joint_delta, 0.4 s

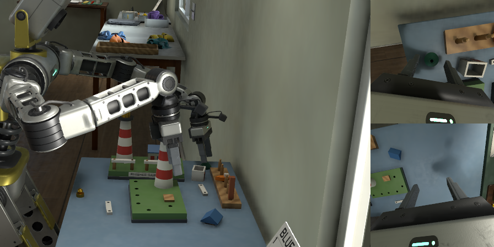R joints 76 71 -60 103 -96 96 25, 453 -370 248, 21 2 -98, 9 -100 0, 70. L joints 79 33 -100 53 -87 57 -1, 619 274 44, 24 -9 -97, -36 -93 0, 62. Torso joints 391. Base. Camera 347 -1670 728, 9 96 -28, 100 -8 6

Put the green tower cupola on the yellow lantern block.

L472484502468501478485500 B500500500
